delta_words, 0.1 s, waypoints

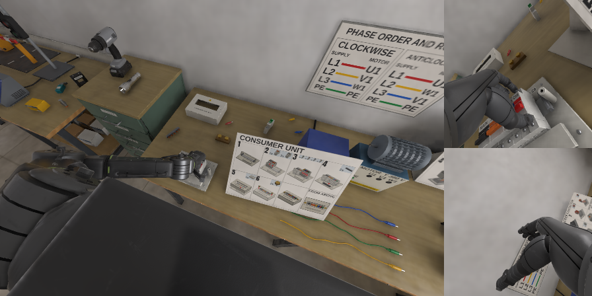R 501 23 155, -16 -8 98, 97 15 17, 81, tips 13 -10 103, 18 89 104, 3 89 105, -11 90 102, -24 88 86. L -97 664 323, -2 100 4, -38 3 -93, 26, tips 13 -12 104, 14 -63 105, 5 -37 53, -9 -35 47, -18 -35 43. Base. Head 22 58. Camera 1516, 0 85 53, 100 0 0

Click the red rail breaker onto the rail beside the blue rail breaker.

R away 1 tipaway 0 L down 5 away 1 tipaway 0 close 15t501478496i502522495m500500500r500501501l500500500 B500500500 E499500
